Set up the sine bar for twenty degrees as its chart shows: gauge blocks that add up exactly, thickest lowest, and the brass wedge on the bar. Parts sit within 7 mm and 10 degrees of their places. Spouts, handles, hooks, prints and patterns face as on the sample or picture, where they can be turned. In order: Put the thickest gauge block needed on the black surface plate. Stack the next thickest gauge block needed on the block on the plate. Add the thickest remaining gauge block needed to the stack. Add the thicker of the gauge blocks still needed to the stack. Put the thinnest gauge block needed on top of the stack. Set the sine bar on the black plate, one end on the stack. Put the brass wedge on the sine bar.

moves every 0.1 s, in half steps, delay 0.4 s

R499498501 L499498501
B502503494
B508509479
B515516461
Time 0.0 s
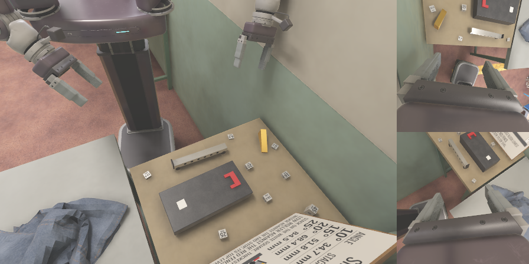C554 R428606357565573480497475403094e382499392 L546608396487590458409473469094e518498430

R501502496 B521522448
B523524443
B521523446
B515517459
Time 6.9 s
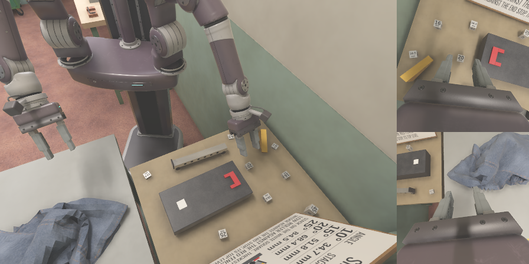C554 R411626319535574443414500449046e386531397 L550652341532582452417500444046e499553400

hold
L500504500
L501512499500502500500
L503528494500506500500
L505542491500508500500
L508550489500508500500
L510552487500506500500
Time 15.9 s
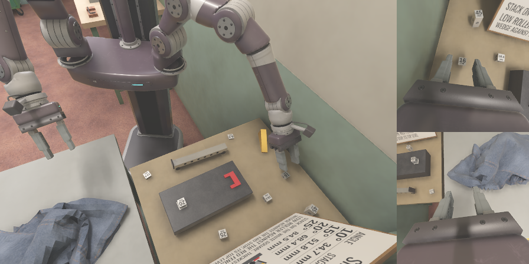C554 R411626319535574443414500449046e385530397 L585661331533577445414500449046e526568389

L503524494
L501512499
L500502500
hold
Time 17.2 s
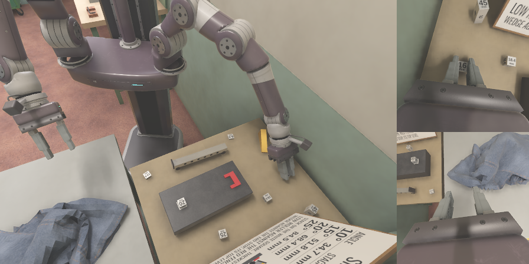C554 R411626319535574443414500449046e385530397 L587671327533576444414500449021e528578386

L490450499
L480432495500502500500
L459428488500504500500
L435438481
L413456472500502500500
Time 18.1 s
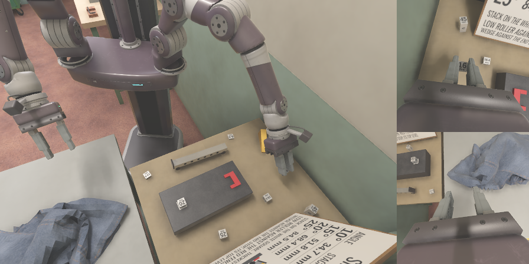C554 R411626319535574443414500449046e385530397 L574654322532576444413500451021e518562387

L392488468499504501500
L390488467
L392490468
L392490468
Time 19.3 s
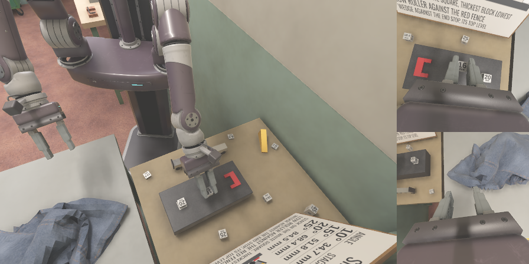C554 R411626319535574443414500449046e386530397 L509649300531576443412501453021e482561386

L484518496
L496512501
hold
hold
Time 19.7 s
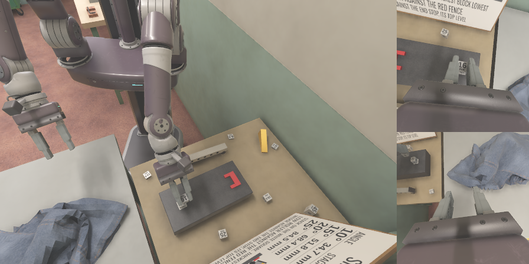C554 R410626319535574443414500449046e386530397 L495649296530576443411501454021e477563383

hold
L500502503501500501500
L501508504
L503514506500502500500
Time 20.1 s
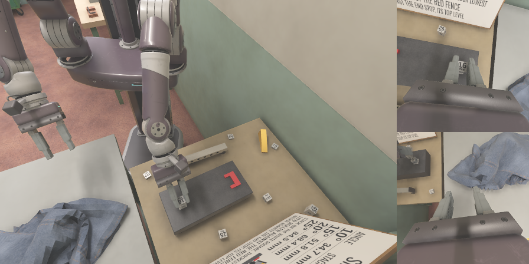C554 R410626319535574443414500449046e386530397 L494651296530576442411500454021e476564383

L503516506500502500500
L500512503
L500508503500500500525
L499502501
hold
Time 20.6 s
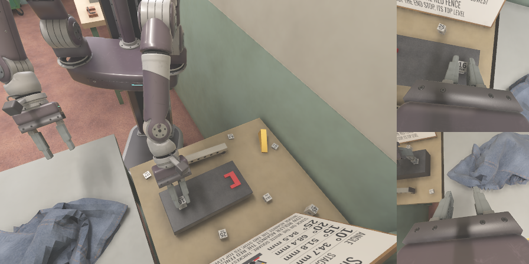C554 R410626319535574443414500449046e385530397 L495654296529577443411500455021e477566382

hold
L500500503
hold
L500498503
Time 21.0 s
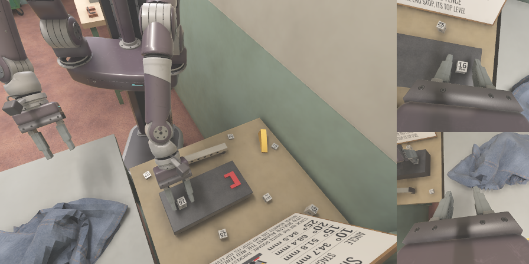C554 R410626319535574443414500449046e385530397 L495655296529577443411500455046e477567382

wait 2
L499488504
L495478509
L483464520501498501500
L472460534504494501500
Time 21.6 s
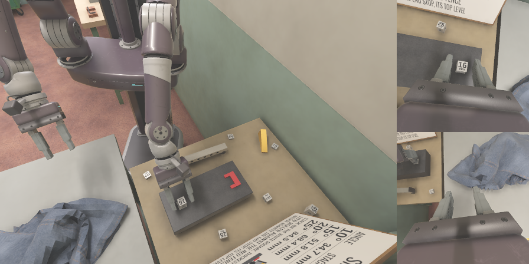C554 R410626319535574443414500449046e385530397 L495656296529577443411500455046e477567382

L454476550506492503500
L435502562507490504500e473472519
L425522569507488504500
L422530569504488501500
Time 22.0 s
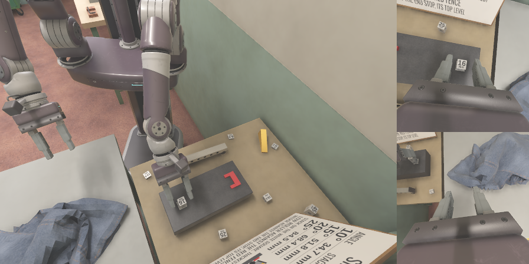C554 R411626319535574443414500449046e386530397 L493651299529577444411500454046e475561386

L422534569497488497500
L424530568490488493500
L433526561487488493500
L444522549487490493500
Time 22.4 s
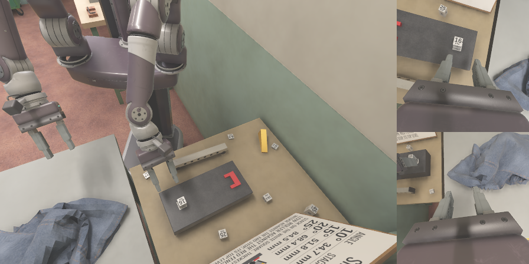C554 R410626319535574443414500449046e386530396 L479651312532580449415500448046e469558391

L461516535491494495500
L476510522494496497500
L490504513
L497500506500500500500
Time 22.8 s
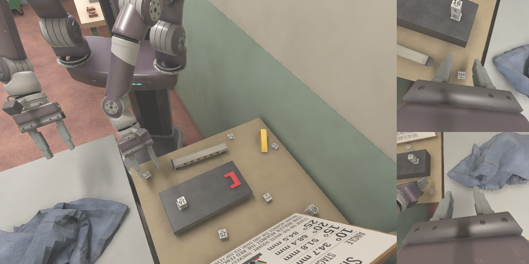C554 R410626319535574443414500449046e386530396 L464657324540574446420500440046e461564396

hold
hold
L503506500
L504514499499500499500e493506485
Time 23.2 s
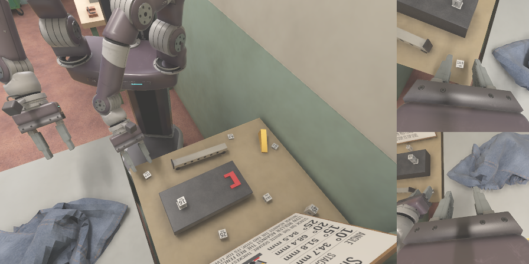C554 R410626319535574443414501449046e386530396 L460659328543571445421500438046e458565396

L508528494e488514475
L510538490499498499500e485520469
L513542490e487526468
L510538490e488522469
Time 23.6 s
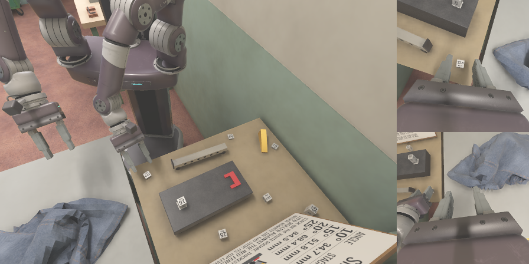C554 R410626319535574443414500449046e386530396 L460661328544571445421501439046e458565395

L508530494e492518476
L504520499e495512485
L501508499
hold
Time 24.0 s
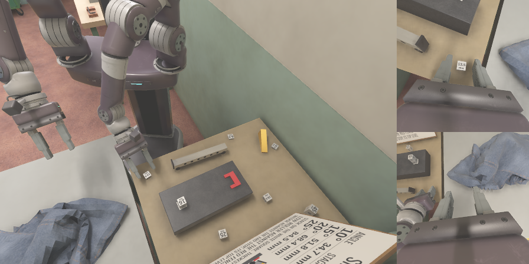C554 R410626319535574443414500449046e386530396 L463669325545570445422501438046e455570388

hold
L500498503500500500460
L500498503500500500460
L500498503500500500466
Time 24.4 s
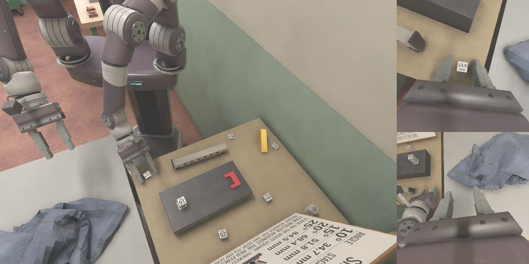C554 R410626319535574443414501449046e386530396 L463672324545570445422501438046e454572386

hold
hold
hold
L500486500
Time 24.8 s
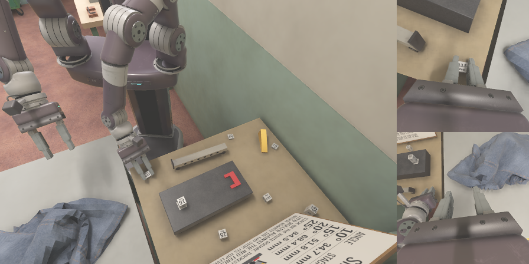C554 R410626319535574443414501449046e386530396 L463672325545570445422501438021e454572386

L501472499500502500500e504478501
Re500500497 L511452491500504500500e511458500
L525436480500506500500
L547436459500508500500
L565444444500510497500
L577450435500512497500
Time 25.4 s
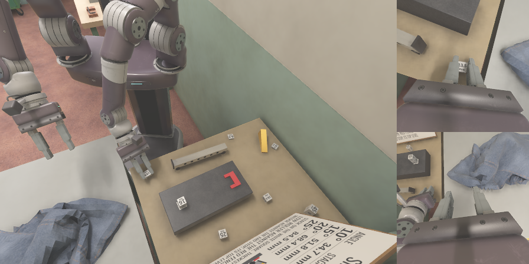C554 R410626319535574443414501449046e386530396 L464666324544571444421501439021e455566387

L579452432499514499500
L578454433499512499500
L574454438499512499500
L561464448499510499500
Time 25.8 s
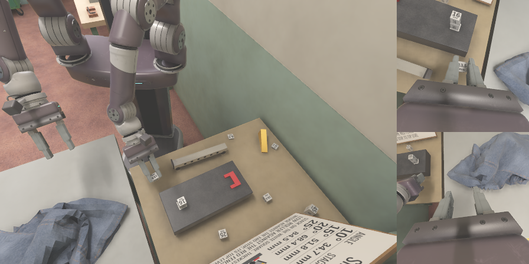C554 R410626319535574443414501449046e386530396 L476655313539571442416501445021e465559386

L547480459499508499500
L528498477
L513510490
L501512499500502500500
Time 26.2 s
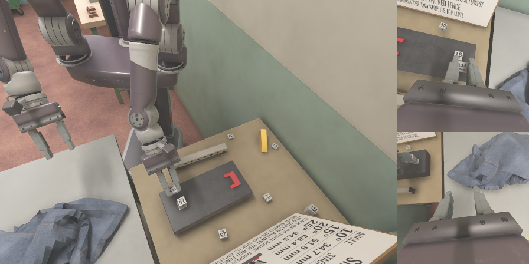C554 R410626319535574443414501449046e386530396 L491646300534571438412501453021e474555383

hold
hold
hold
L499502501
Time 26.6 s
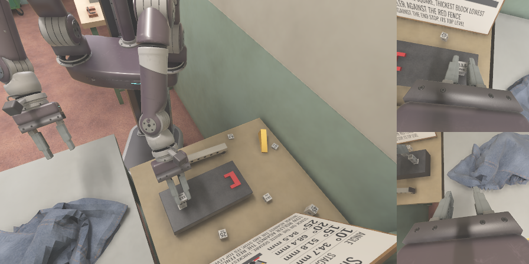C554 R410626319535574443414500449046e386530396 L495648296533571437411502455021e476557381

L499508501499498501500
L497512503
L497514503
L497512503
L499510501500500500525
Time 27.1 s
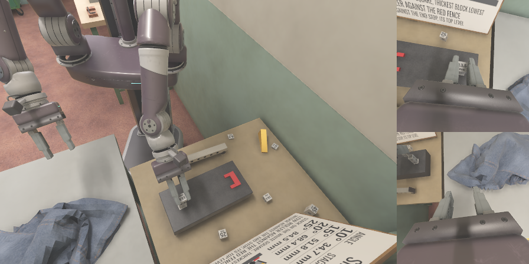C554 R410626319535574443414500449046e386530396 L495648296533571437411501455021e476558380

hold
hold
hold
hold
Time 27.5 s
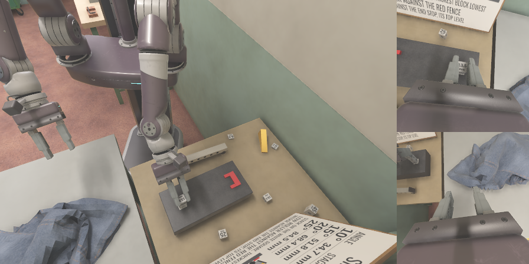C554 R410626319535574443414500449046e386530396 L495652297533571437411501454021e476561380

hold
hold
hold
L497488506
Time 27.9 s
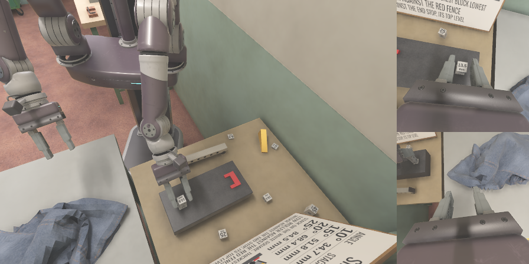C554 R410626319535574443414500449046e386530396 L495652296533571437411501454046e476561380

L497476511
L506462523501498501500
L519456535503496503490
L546472547507492504500
L572492558510490507500
L588510565511488508500
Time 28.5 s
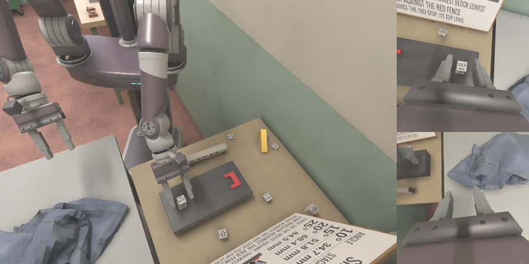C554 R410626319535574443414501449046e386530396 L495649298533571437411501454046e476557382

L595516566511488505500
L596520567511486505500
L593520567511488505500
L593520567510488504500
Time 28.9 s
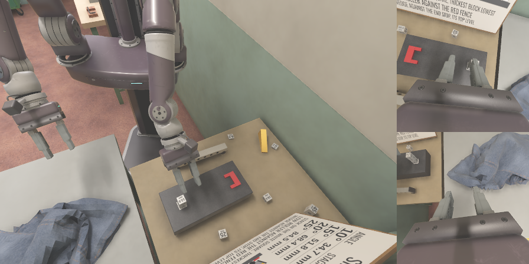C554 R410626319535574443414501449046e386530396 L505645308533575443414499450036e481551388

L595518566509488503500
L595518566506486503500
L595518566506486503500
L595518566504486501500
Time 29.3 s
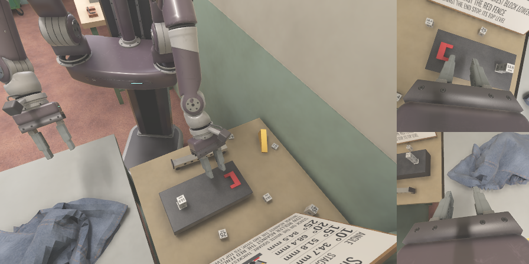C554 R411626319535574443414501449046e386530396 L524649322533581451418499443036e489550392

L593518567501488499500
L593516567500488497500
L593516567500488497500
L595516566500486497500
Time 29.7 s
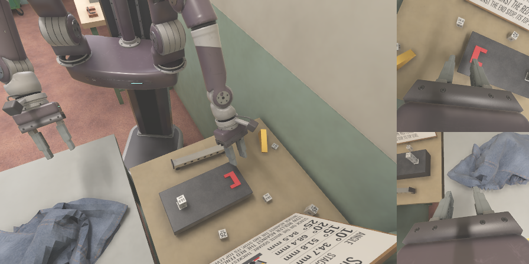C554 R411626319535574443414501449046e386530396 L544653335535584458424499435036e498552395

L592516563499486496500
L580514558499488496500
L567510548500492497500
L549508536500494497500
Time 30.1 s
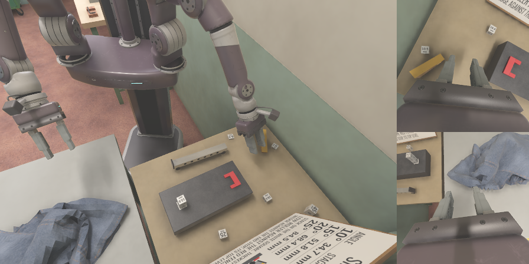C554 R411626319535574443414501449046e386530396 L563657349539583461429499430036e506558401

L530504523500494497500
L513500512
hold
hold
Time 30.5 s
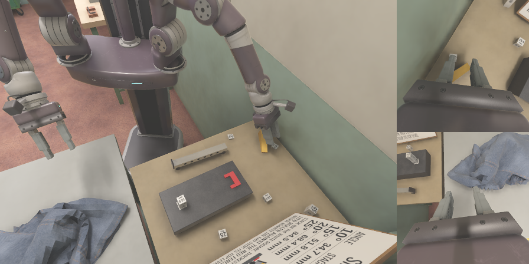C554 R411626319535574443414500449046e386530396 L579660359542582463434500425036e512563404

hold
L500504497
L501512496
L504522493
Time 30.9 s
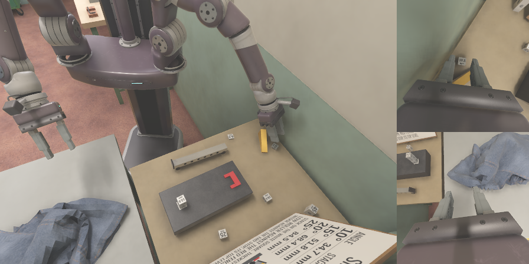C554 R411626319535574443414500449046e386530396 L582660362544582463436500423036e513564404

L507532493
L508536491
L507534493
L504524496
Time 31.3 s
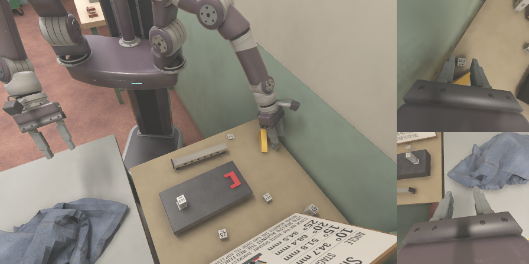C554 R411626319535574443414500449046e386530396 L583663360544582464436500423036e514567403

L503514497
hold
L500500500
hold
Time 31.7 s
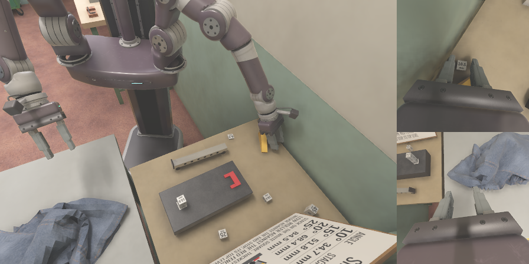C554 R411626319535574443414500449046e386530396 L585671359544582464436500423036e516574402

L499498501500500500464
hold
hold
hold
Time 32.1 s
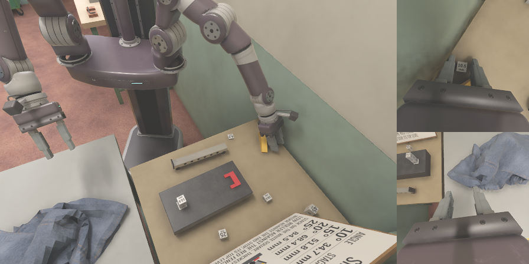C554 R411626319535574443414500449046e386530396 L585672358544582464436500423036e517575402

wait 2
L496486501
L494472500
L484452490499504499500
L467440479500506500500
L440444462500510500500
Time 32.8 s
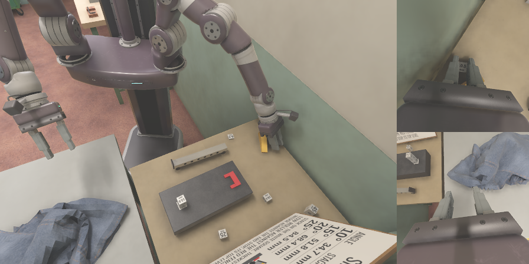C554 R411626319535574443414500449046e386530396 L585672358544582464436500423021e517574402

L417458445499512501500
L405472437499512501500
L403476437499512501500
L401476435500512500500
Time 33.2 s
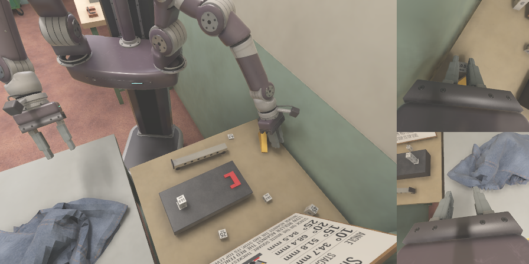C554 R411626319535574443414500449046e386530396 L580662355544582462434501425021e512564401

L400476434499514501500
L400476434500514503500
L400474434499514501500
L401476435499512501500
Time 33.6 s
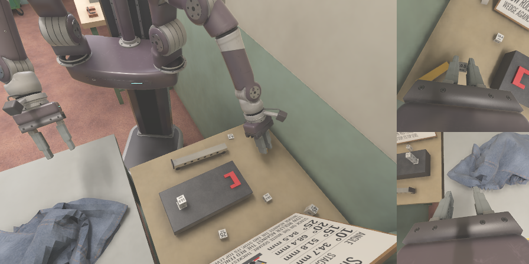C554 R411626319535574443414500449046e386530396 L561656342540582459428500431021e502558397

L398476436499512501500
L398476436499514501500
L401476435499514501500
L401478435500514500500
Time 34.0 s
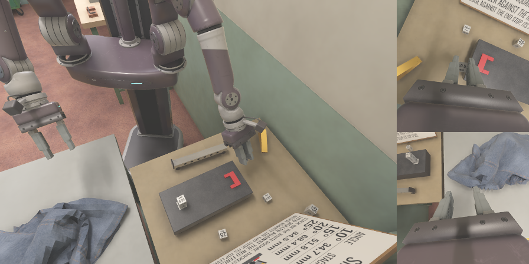C554 R411626319535574443414500449046e386530396 L541651328536582455422501438021e495552391

L400476437500512500500
L400476437499512501500
L403478440499512501500
L418484449499512501500
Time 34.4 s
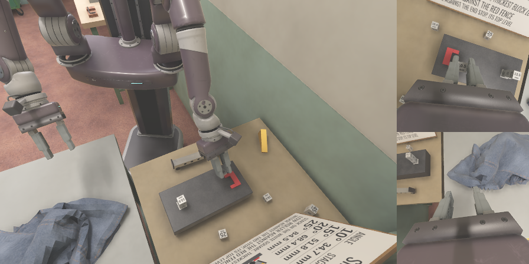C554 R411626319535574443414500449046e386530396 L521647314532582452417500445021e487546383

L436490460499510501500
L463504475
L484516490
L496514499
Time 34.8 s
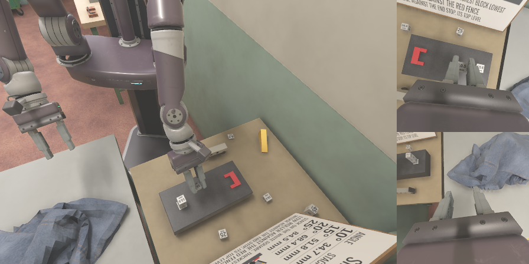C554 R410626319535574443414500449046e386530396 L501643301528582450412501452021e480544375

hold
hold
hold
L500502503
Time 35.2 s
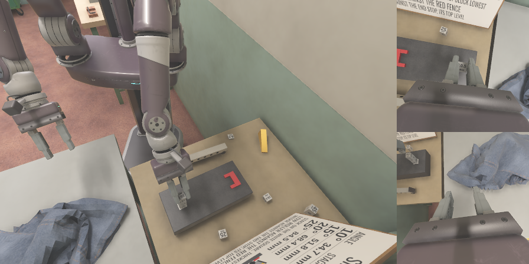C554 R410626319535574443414500449046e386530396 L494644296526582449411500455021e478546372

L501508504
L501514504501502499500
L501516504
L500514503
L501508501500500500525
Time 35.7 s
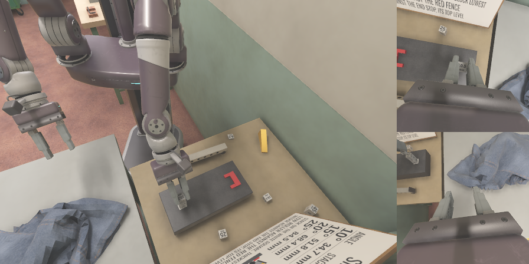C554 R410626319535574443414500449046e386530396 L494645296526582449411500455021e478547372

L500502503
L500500503
hold
hold
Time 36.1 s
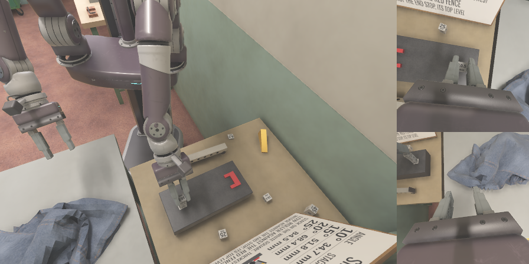C554 R411626319535574443414500449046e386530396 L495649296526582449410501455027e478549371

hold
L499490504
L497478509
L500464523501502501500
L508458538506502503500
L524472559510504504500
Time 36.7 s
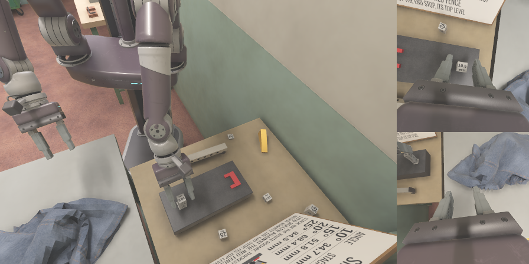C554 R411626319535574443414500449046e386530396 L495648297526582449410501456046e478549371

L538496576514506505500
L548514585516506507500
L554524591517506508500
L556526592516506507500
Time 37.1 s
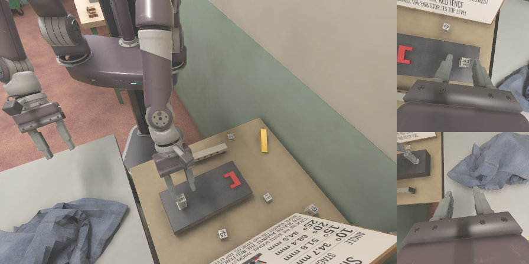C554 R410626319535574443414501449046e386530396 L497642304524584452410501457046e479540376

L556528592513506504500
L554526594509506503500
L554526594506506503500
L556524592503506500500
